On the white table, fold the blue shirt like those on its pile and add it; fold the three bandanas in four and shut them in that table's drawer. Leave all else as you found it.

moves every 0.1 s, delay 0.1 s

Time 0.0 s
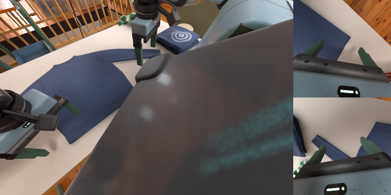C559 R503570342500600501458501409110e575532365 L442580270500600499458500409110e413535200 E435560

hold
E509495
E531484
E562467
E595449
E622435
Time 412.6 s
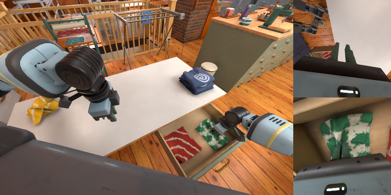C550 R610664313502600496411500454005e629576249 L473590304508600502485500599020e392548306 E512550

R499486500499500500490
R498480499
R498478500499500500500
R497478501
R495479501499500502500
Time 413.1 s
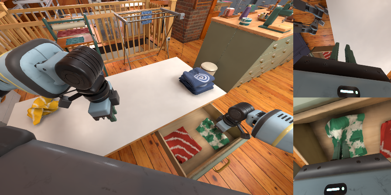C550 R609654314502600495411500454004e631572248 L473589304508600502485500599020e392548306 E512550

R494479501500500503500
R491479500500500503500
R489479499500500503500
R486480498500500503500
R485481498500500503500
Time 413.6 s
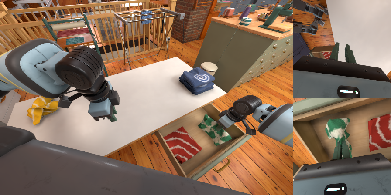C550 R604643313497600495411495454004e633569247 L473590304508600502485500599020e392548306 E512550

R484483497500500503500
R484485497499500504500e502493501
R484487496498500505500
R484489496498500505500
R482491495497500505500
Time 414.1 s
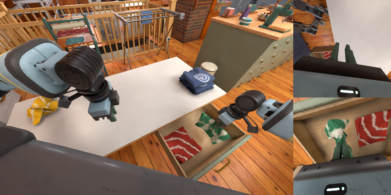C550 R595634312490599493412488454004e634566247 L473589304508600502485500599020e392547306 E512550

R480492493497500506500
R479493492497500507500
R480494492496500507500
R483496493497500505500
R487498495498500503500
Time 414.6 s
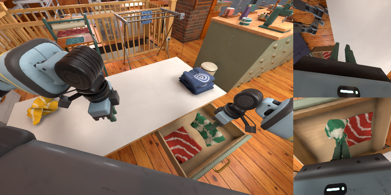C550 R584631308479597488414476456004e633567248 L473589304508600502485500599020e392547306 E512550

R493500497499500502500
R498500499
hold
hold
hold
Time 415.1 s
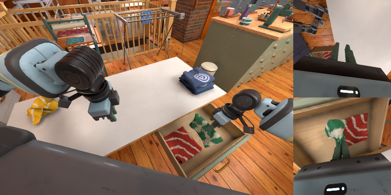C550 R582631307477596487414474456004e633567248 L473589304508600502485500599020e392547306 E512550

hold
hold
hold
hold
hold
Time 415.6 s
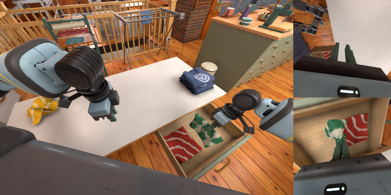C550 R582631307477596487414474456004e633567248 L473589304508600502485500599020e392547306 E512550

R500497500 L506501503499503499540
R500494500 L513502507498506498540
R500491500501500501500 L520503512497509497540
R501489499502500501500 L525504514496512496528
R501488499502500501500 L528504515496514495500
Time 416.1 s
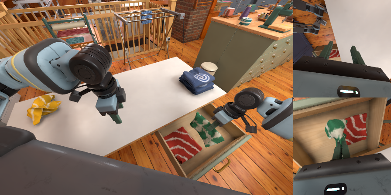C550 R583627307477597488414474455004e634566247 L481591308513599496498505600070e398550310 E512550

R500488499 L528505515496514495500
R500488500501500501500 L527506515496513495500
R501488500502501501500 L527506515496513495500
R501489499 L527506515496513495500
R500490499501500501500 L527507515496513494500
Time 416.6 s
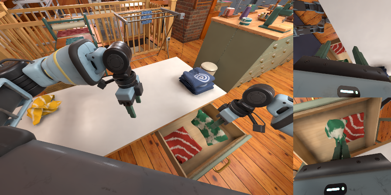C550 R583620307475596491414474456004e636563245 L496594317519597484524511596070e410555315 E512550

R500491499501500501500 L527507515496513493500e521507506
R501491499 L527508514496512491500e519507504
R501491499501500501500 L527508513497512490500
R500491499 L527509513497512490500
R500492499501500501500 L527510513496511490500
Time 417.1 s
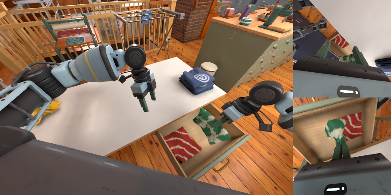C550 R583616306474596493415473455004e637562243 L511598325529591471548512587070e422560318 E512550

R500491500 L527509513496511490500
R501492499501501500500 L528510512497512490500
R501492499501501500500 L528511512497512490500
R501493499501500501500 L527511512497512491500
R500493499501500501500 L526510512497511491500
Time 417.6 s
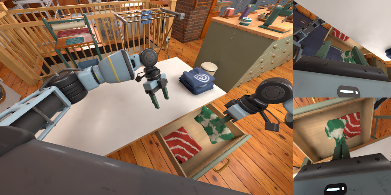C550 R584611306473596495414474455004e638560242 L526604332537583458568507573070e438566318 E512550

R500495499 L522509509497509492500
R500497500501500500500 L516507506498506494500
R500498500 L508504503499503497500
hold
hold
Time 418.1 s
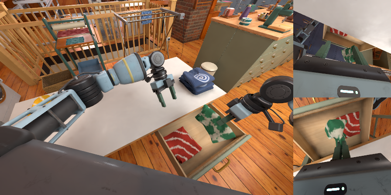C550 R584610306473596497414474455004e638560241 L533607334539578451576503565070e449568317 E512550

hold
hold
hold
hold
hold
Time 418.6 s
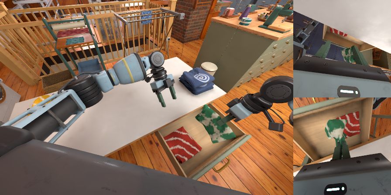C550 R584610306473596497414474455004e638560241 L533607334540578451576503565070e448568317 E512550

L500500500500500500460
L500500500500500500460
L500500500500500500460
L500500500500500500460
L500500500500500500470
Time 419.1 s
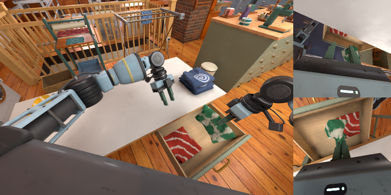C550 R584610306473596497414474455004e638560241 L533607334540578451576503565025e448568317 E512550

hold
hold
hold
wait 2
R495500497499500501500
R489500493
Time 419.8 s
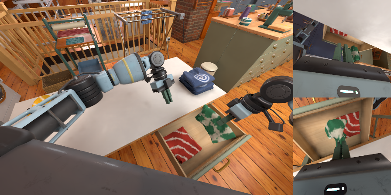C550 R583610305472596496415473455004e638560241 L533607334540578451576503565009e448568317 E512550

R482501489499500501500e500499501
R479503487498500501500e499499503
R478503487498499502500
R479504487498499502500
R480506488498500501500
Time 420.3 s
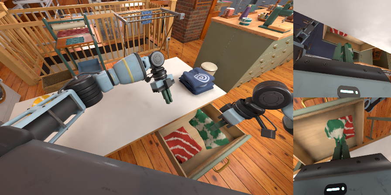C550 R572611298470595493416470455004e637561242 L533607334540578451576503565009e448568317 E512550

R481507489498500501500
R483507489498500502500
R484508489498500502500
R486509490498499502500
R487509491497499501500
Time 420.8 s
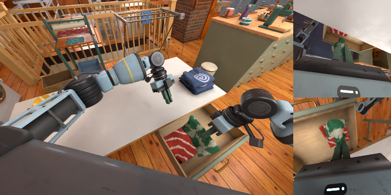C550 R563615293468594490417466456004e636564244 L533607334540578451576503565009e448568317 E512550

R488510492497500501500
R488513492498500502500
R489517492497499502500
R490520492497499501500
R492522493497499501500
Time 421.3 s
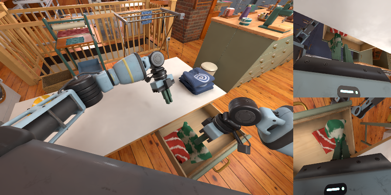C550 R556624288466593484418462457004e633569246 L533607334539578451576503565009e448568317 E512550

R493522494497499502500
R496522497
R500521500498500501500
R506520503498500502500e499504499
R511520506499500502500
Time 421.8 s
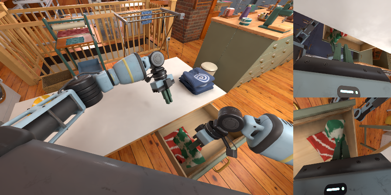C550 R555636287463591479419458458004e632574246 L533607334540578451576503565009e448568317 E512550

R514517508500500502500
R515513509
R517509510
R517506510
R518504510
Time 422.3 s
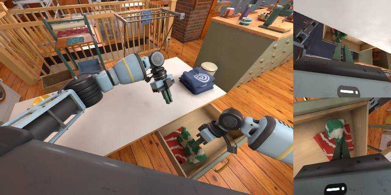C550 R564642292461590479420456458004e632575244 L533607334540578451576503565009e448568317 E512550

R519503510500500499500
R520503511
R520503512501500499500
R521502512
R521502512501500499500
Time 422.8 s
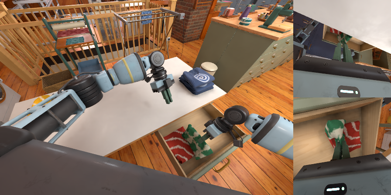C550 R575644298463591480420457458004e632574244 L533607334540578451576503566009e448568317 E512550

R521503512
R520503511501500499500
R519504511501500497500
R519505511502500496500
R519505510502500495500
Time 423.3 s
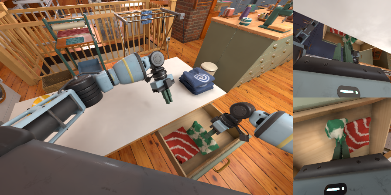C550 R586646304466592481418461457004e632574245 L533607334540578451576503566009e448568317 E512550

R520505510502500495500e500495504
R519506510502500495500
R519507511502500495500
R519507510502500495500
R519507509502500495500
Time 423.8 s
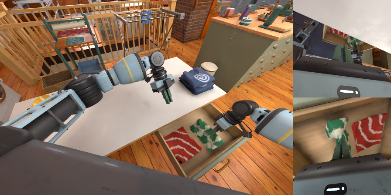C550 R597649309475596485415471456004e631573247 L533607334540578451576503565009e448568317 E512550

R520507509503500494500
R519507510504500492500
R519508510504500490500
R518508509504499490500
R514507507504499492500
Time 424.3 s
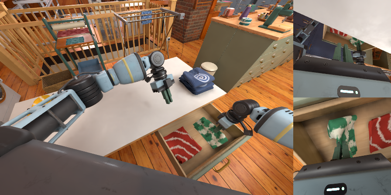C550 R607653315490599491412487454004e630573249 L533607334540578451576503565009e448568317 E512550

R510505505503500495500
R506503503
R502501501500500499500
R500500500500500499500
R499499500
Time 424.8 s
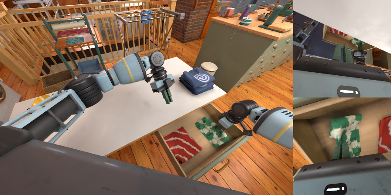C550 R610655316495600493412493454004e630573249 L533607334540578451576503565009e448568317 E512550

hold
hold
hold
R500502500501500499500
R499505499501500498500
R497508498501500497500
